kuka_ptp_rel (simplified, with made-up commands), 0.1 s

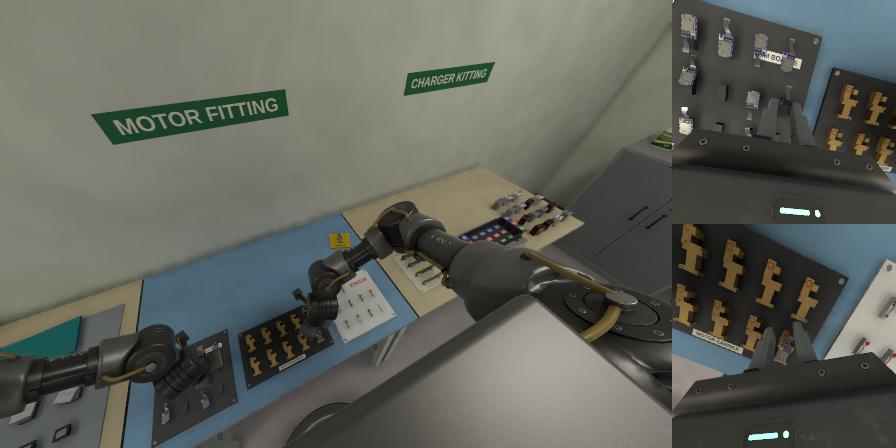R joints 63 18 -112 99 -50 -39 125, 413 -89 31, 19 14 -97, 59 -81 0, 26. L joints 68 29 -120 106 -47 -46 -22, 434 208 42, 31 0 -95, 0 -100 0, 18. Torso joints 905. Base. Camera 123 -36 797, 63 -31 -71, -44 -90 0

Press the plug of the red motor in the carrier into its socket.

R: PTP_REL {A1 -0.22, A2 0.79, A3 -0.19, A4 0.86, A5 0.32, A6 -0.54, A7 -0.23}
L: GRIP(15.9)
